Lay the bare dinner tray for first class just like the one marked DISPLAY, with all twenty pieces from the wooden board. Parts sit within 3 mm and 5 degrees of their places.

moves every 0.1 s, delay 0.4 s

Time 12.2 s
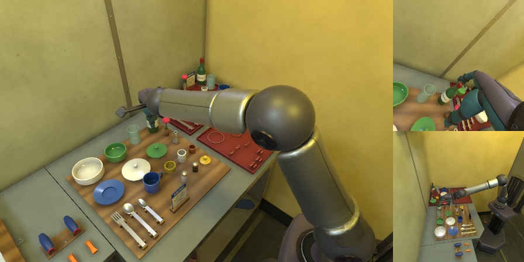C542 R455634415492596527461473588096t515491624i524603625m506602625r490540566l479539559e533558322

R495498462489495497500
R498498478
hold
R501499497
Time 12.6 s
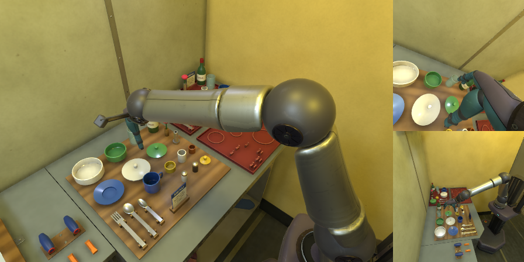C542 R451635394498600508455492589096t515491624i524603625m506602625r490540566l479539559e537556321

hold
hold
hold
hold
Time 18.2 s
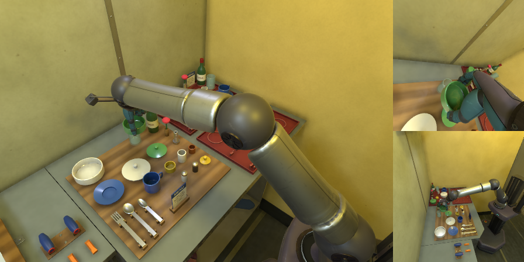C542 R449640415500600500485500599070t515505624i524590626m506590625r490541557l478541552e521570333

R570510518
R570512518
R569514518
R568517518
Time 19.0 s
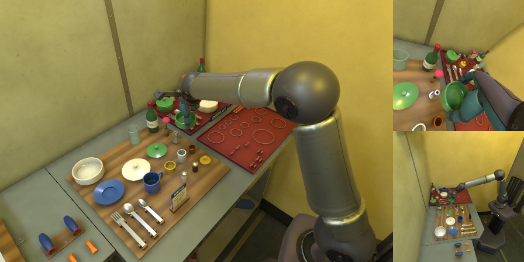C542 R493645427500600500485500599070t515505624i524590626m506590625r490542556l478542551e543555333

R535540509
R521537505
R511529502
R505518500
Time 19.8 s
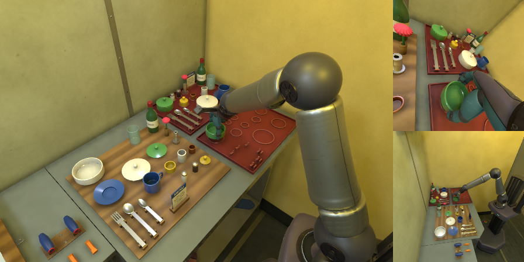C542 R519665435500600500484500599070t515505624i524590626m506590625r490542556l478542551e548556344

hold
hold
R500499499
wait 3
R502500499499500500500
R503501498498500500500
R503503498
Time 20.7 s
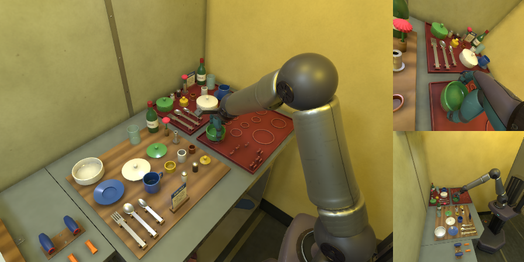C542 R519667435500600500485500599070t515505624i524590626m506590625r490542556l478542551e547557345

R501505499
R501506499
R501505500
hold
hold
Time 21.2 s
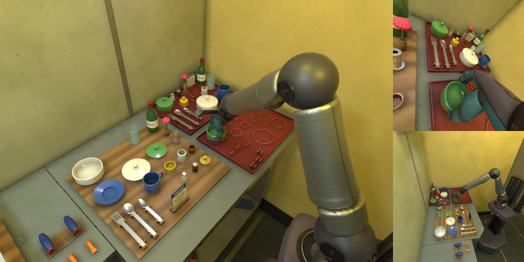C542 R520667434500600499485501599070t515505624i524590626m506590625r490542556l478542551e548557345

hold
R500500499t500517499i499492500m500491499r500501500
Rt500506500i500497500m500497500
Rt500499500i500501500m500501500r500499500
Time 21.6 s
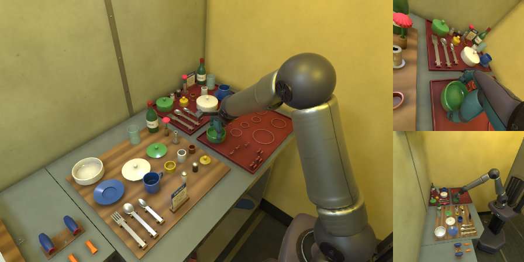C542 R520669434500600498485502599070t515505624i524590626m506590625r490542556l478542551e548558346

Rt500497500i500503500m500503500r500499500
Rt500496500i500505500m500505500
Rt500493500i500507500m500507500r500499502l501498502
Rt500495500i500503500m500504500r500499506l501497503
Rl500499505
Ri500499500l500500503
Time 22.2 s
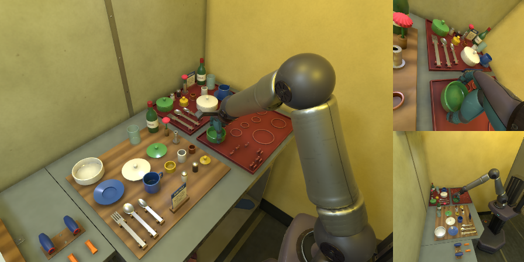C542 R520669434500600498485502599076t515502624i524593625m506592625r490542556l478542551e547558346

R501496499r500500502l500500502
R501492499r500500502l500500502
R501486499
R501482500r500500502l501500502
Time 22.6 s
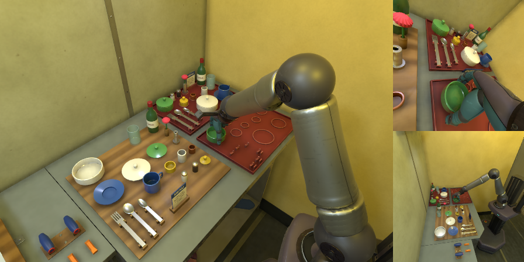C542 R520669434500600498485502599086t515496624i524597625m506597625r490541562l478539555e547558346

R501482500
R501486500r500500502l500500501
R501491500l500500501
hold
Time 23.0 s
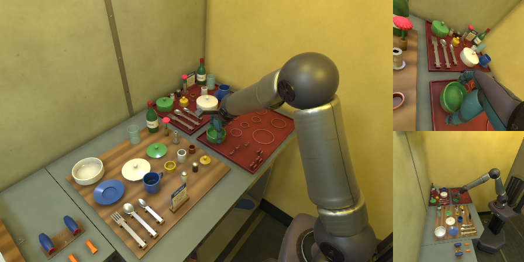C542 R520667434500600498485502599086t515496624i524597625m506597625r490541564l478539558e548557346

hold
hold
R498494498t500507500i500494500m500494500
R494489497t500513500i500488500m500488500
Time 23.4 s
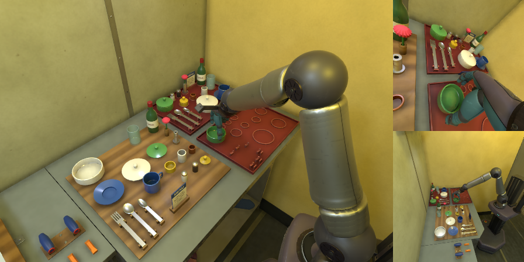C542 R520663434500600498485502599086t515496624i524597625m506597625r490541566l479539559e550555344

R482485493500501500500t500512500i500488500m500488500
R469484488t500512500i500489500m500488500
R454485483500502500500t500511500i500488500m500488500
R444486479501503500500t500511500i500488500m500488500
R437489477501503500500t500510500i500495500m500495500e471508481
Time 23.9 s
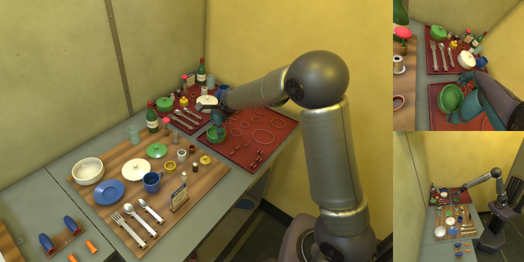C542 R519661434500600498485502599073t515503624i524590626m506591625r490541566l479539559e551555343

R433491475501503500500t500502500i500495500m500495500
R432493475501503500500t500503500
R432495475501503500500m500498500
R432498475t501509499i499495499m500496499r500500498l500500499
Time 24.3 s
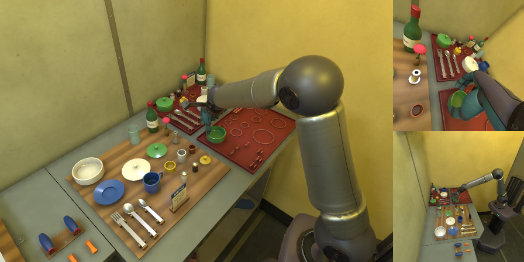C542 R504656429500600499487501599040t515519624i524573626m506574625r490541566l479539559e542556336

R434503476500502500500t500501500i500500499m500499500r500499500l501500500
R443511479500502501500i500501500
R454519483500502501500m500502500l500500501
R470523488m500501500
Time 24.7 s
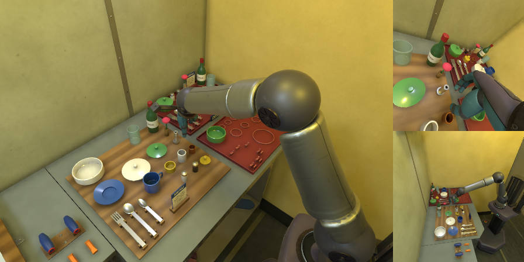C542 R485654422500600499490501600033t515522624i524570626m506571625r490541566l479539559e535559332

R483521493
R494515497500501500500
hold
hold
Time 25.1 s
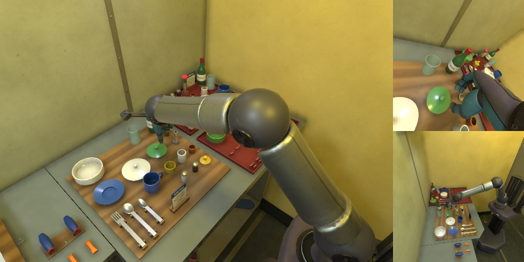C542 R466657415500600500492500600031t515524624i524570625m506570625r490540566l479539559e524566329

hold
hold
R502505501t500505500i500495500m500495500
R503510501
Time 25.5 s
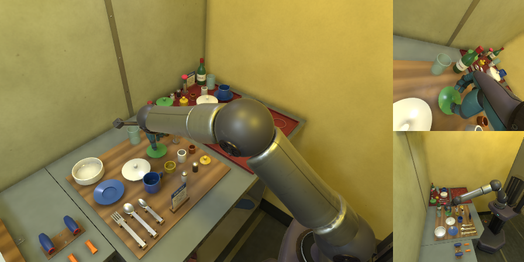C542 R461663414500600500493500600032t515523624i524570625m506570625r490540566l479539560e520570329

R504514501t500505500i500495500m500495500
R503513500t500505500i500495500m500495500
R502509500t500504500i500495500m500495500
Rt500504500i500495500m500495500
Rt500504500i500495500m500495500
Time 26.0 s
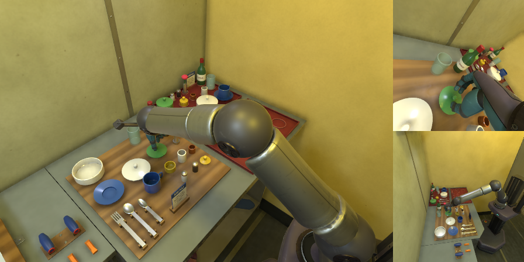C542 R461664414500600500494500600025t515527624i524566625m506567625r490540566l479539560e519570329

Rt500505500i500495500m500495500
Rt500505500i500494500m500495500
Rt500500499i500499500m500497500
Rt500505498i499498499m500498499r500501499l500500499
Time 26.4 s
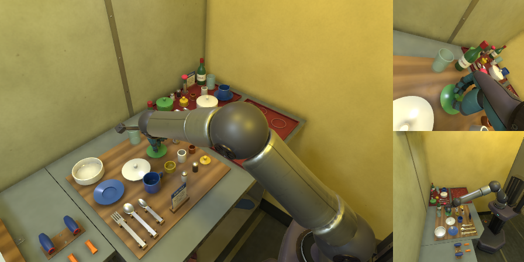C542 R462668414500600500494500600012t515532624i524560626m506560625r490540566l479539560e518572329

Rt501511497i499496498m500497498r500500498l500500497
Rt501514496i499494498m500496497r500500497l501500497
R501498500r500500497
R501492500t501513496i498493497m500494497r500500497l501501498
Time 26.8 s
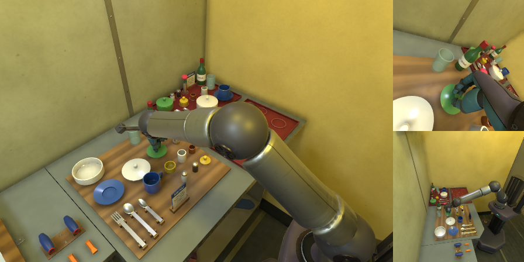C542 R462668414500600500494500600008t515534625i524556626m506556626r490540566l479539560e518572329

R502483500r500500497l501500498
R503470501r500500497l500500498
R507458502i499493498r500500497l500500498
R516449506
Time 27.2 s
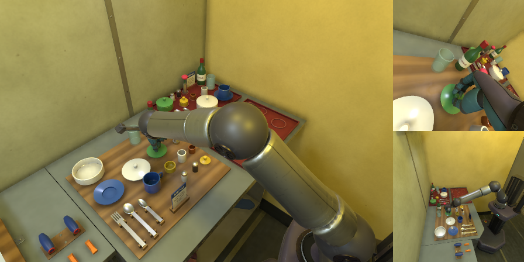C542 R462668414500600500494500600006t515536624i524556626m506557625r491540563l479539557e518572329

R528447510r499501497l500501498
R543458515500499500500
R556473520
R564490522500499500500t502512496r500501499l500501499
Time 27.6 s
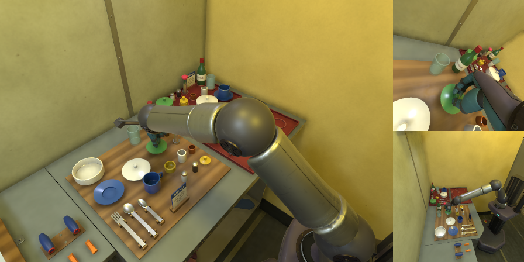C542 R463661414500600500494500600006t515536624i524556625m507557625r491540560l479540554e521568329

R567502524
R567511523
R567516523500499500500r500502499
R566519523
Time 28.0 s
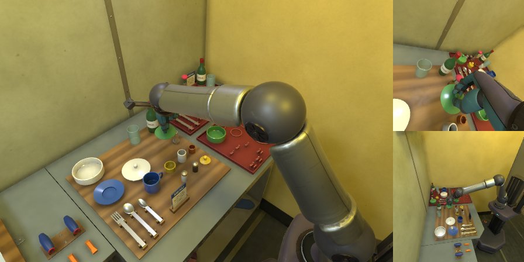C542 R474647418500600500493500600005t515536624i524556626m507557625r490541557l479541552e532560329

R565520523
R558520520
R550519517
R536517512
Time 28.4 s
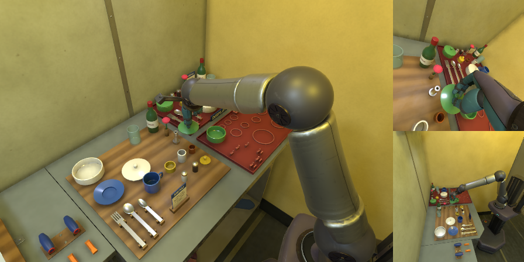C542 R495649426500600500492500600005t515536624i524556626m507557625r490542556l478542551e541556332

R524514508
R513509503
R506504501
hold
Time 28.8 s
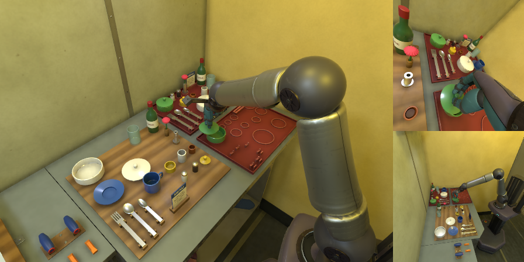C542 R514655433500600500491500600005t515536624i524556626m507557625r490543556l478542551e547555337

hold
hold
R501501499
R501503499499500500500
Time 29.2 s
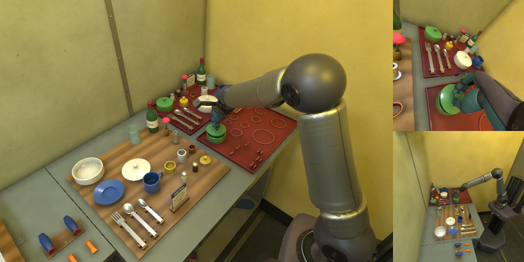C542 R519659435500600500491500600005t515536624i524556626m507557625r490543556l478542551e548555340

R501505499
R501507499
R501506499
R500505499
R500503499
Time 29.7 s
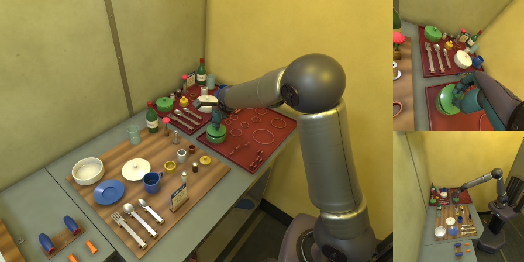C542 R520660435500600499492501600005t515536624i524556626m507557625r490543556l478542551e548555340

hold
hold
Rt502509497i498495498m499496498
Rt501503499i499498499m500498499
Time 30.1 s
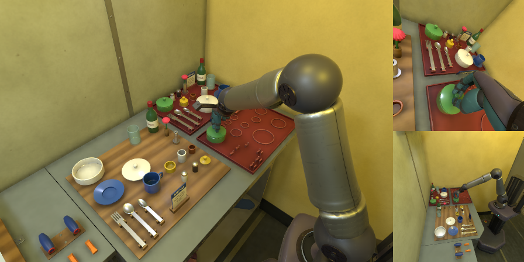C542 R520662435500600499492501600005t515536624i524556626m507557625r490543556l478542551e547556341

Rt500499500i500501500m500501500
Rt500497500i501504500m501504500
Rt500496500i500506500m500506500
Rt500484500i500517500m500518500r500498504l500499501
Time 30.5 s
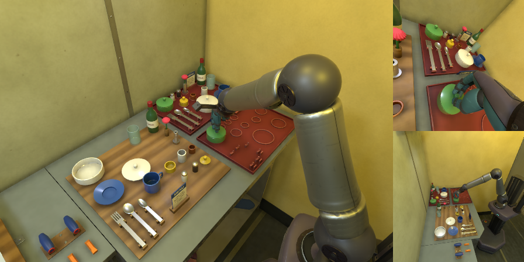C542 R519662434500600499492501600006t515535624i524556626m506556625r490543556l478542551e547556341

Rt500478500i499530499m500523500r500499504l501498506
Ri499529498r500498507
Ri499514499l500499502
R501499500i500500501r500501503l500500502
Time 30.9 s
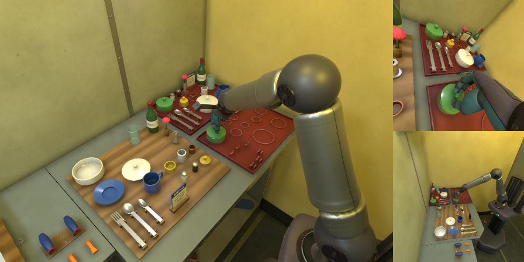C542 R519662434500600499492501600015t515531624i524560625m507562625r490543556l478542551e547556341

Ri500494501m499501500r500500502
Rr500500502
R501498499l500500502
R500493498
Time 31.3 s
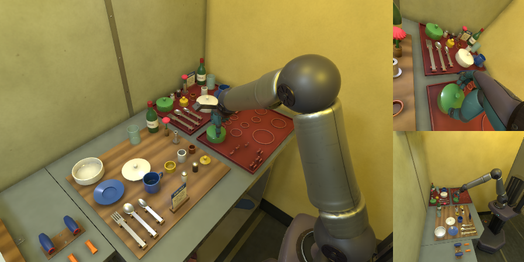C542 R519662434500600499492501600060t515511624i523589624m507583625r490540563l478539556e547556342

R498487496500498501500r500500501
R489483489500494501500
R480482480500489501500
R468486468500484500500
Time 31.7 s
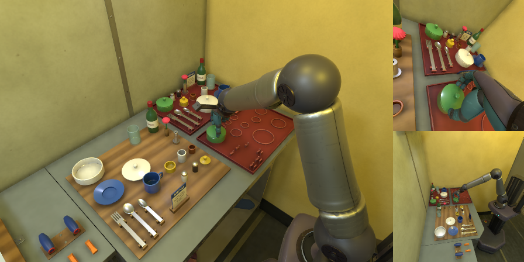C542 R519662434500600499492501600058t515510624i523584625m506583625r490541565l478539559e547556342

R460492460500479500500
R454499455501477500500
R452504453501475500500
R451507452501475500500
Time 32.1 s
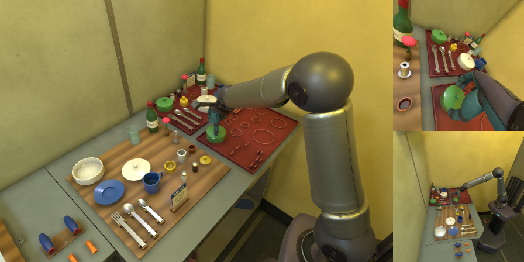C542 R516657431500600499484501599058t515510624i523583625m506583625r490541566l478539559e550554339

R452509452500475500500
R452510452500475501500
R453511453500476501500
R457512457500478501500
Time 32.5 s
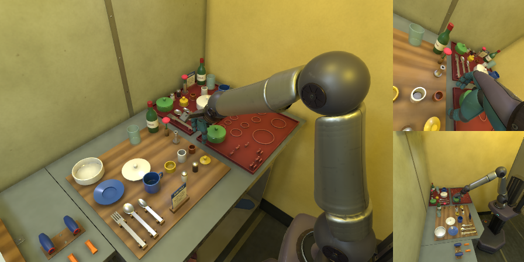C542 R499657415501600500457500590058t515510624i523583625m506583625r490541566l478539559e553551334

R463512463500481501500
R473512473500486500500
R483511482500490500500
R491508491
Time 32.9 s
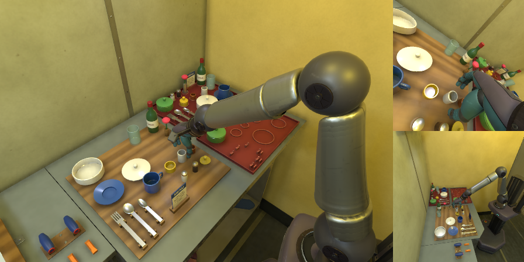C542 R486661402500600500437500578058t515510624i523583625m506583625r490541566l478539559e553551334

hold
hold
hold
hold
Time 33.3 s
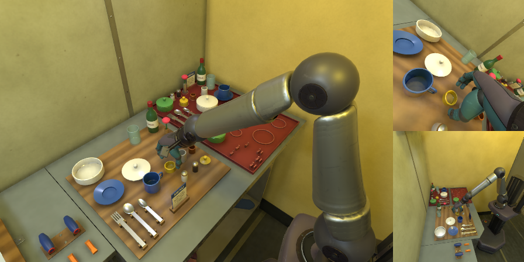C542 R477664393501600500425500567058t515510624i523583625m506583625r490541566l478539559e550553336

R502505500t500505500i500494500m500495500
R503511500
R503514500t500505500m500495500
R502513500t500504500i500496500m500496500
R501509500t500504500i500496500m500496500
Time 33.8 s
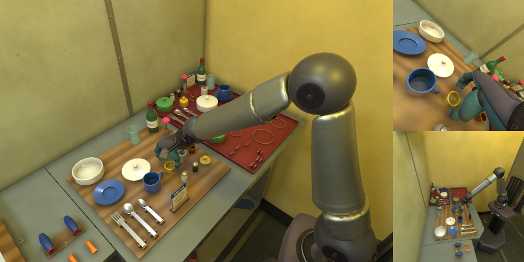C542 R476665393500600500425500566058t515510624i523583625m506583625r490541566l478539559e550553337

Rt499504500i500496500m500496500
Rt499504500i500496500m500496500
Rt500504500i500496500m500496500
R501499499t500504500i500496500m500496500
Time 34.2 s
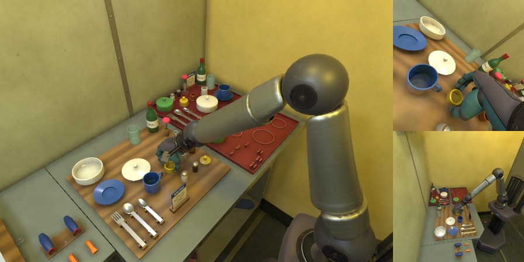C542 R477669393500600500425500566045t516516624i523576625m506577625r490541566l478539559e548554338

Rt500501500i500499500m500496500
Ri500501500m501500500
Rt501506499i500498500m500499500r500500499l501500499
Rt501512498i500496500m500497499r500500497l501500497
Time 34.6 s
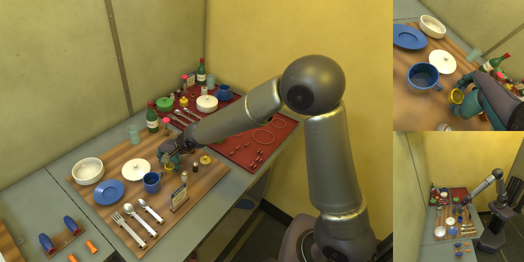C542 R476670393500600500425500566036t515520625i523572625m506572625r490541566l478539559e547555339

R501498500t501510498
R501492500i500495499m500495498r500500497l501500497
R502484501i499494499r500500497
R504471503l500500498
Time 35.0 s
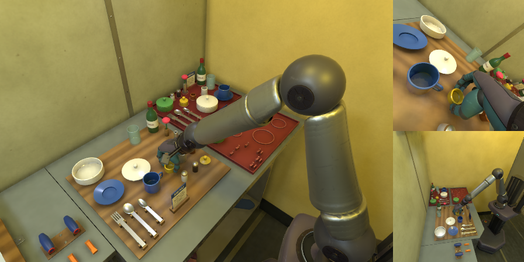C542 R477670393500600500425500566035t515521624i523572625m506571625r490541566l479539559e547555339

R509460506m500495499r499500497l500500498
R520453515
R531453523t500510498r500501497l500501498
R543461532
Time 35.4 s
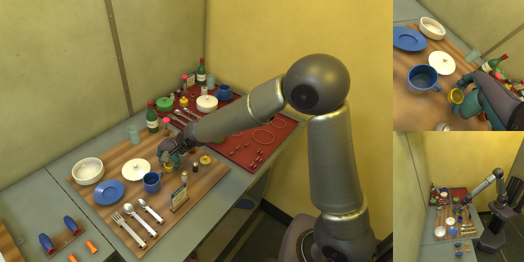C542 R477668393500600500425500566034t515522624i524571625m506570625r491540561l479539555e548554338

R551471538499501501500e543494508
R556482541r500501498l500501498e539497512
R558489543e536500514
R559495543500501500500e532503515
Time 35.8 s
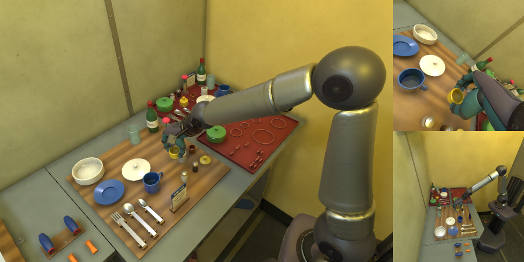C542 R483654398500600500425500566034t515522624i523571626m506570625r490541558l479540553e559550336

R559499544i500495499r499501499l500501500
R559503544
R559506544
R559509543
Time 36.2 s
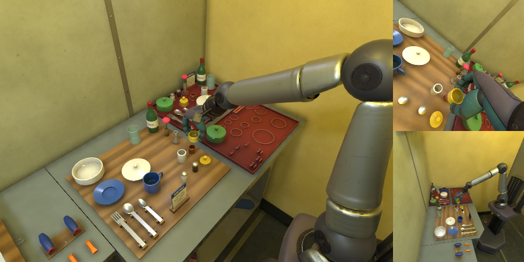C542 R500648411500600500425500566033t515522624i523571626m506570625r490542556l478541551e572549339

R558513543500501500500
R556520541
R552528537
R541536530
